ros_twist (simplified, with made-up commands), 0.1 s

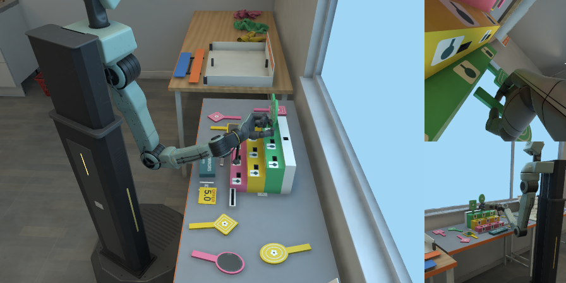R 369 -527 223, 51 -85 12, 86 51 1, 8, tips 23 37 128, 24 73 130, 8 54 76, -13 51 67. Base. Camera -670 -868 994, 66 41 -63, 52 -85 -1

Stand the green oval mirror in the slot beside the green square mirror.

twist: {linear: {x: -0.004, y: -0.009, z: -0.018}, angular: {x: 0.00, y: 0.00, z: 0.00}}
gripper: {position: 0.000}
thumb: {thumb_x: 0.000, thumb_y: 0.000, thumb_z: 0.000}
index: {index_x: 0.000, index_y: 0.000, index_z: 0.000}
middle: {middle_x: 0.000, middle_y: 0.000, middle_z: 0.000}
ring: {ring_x: 0.000, ring_y: 0.000, ring_z: 0.000}
cmd_vel: {linear: {x: 0.000, y: 0.000}, angular: {z: 0.00}}
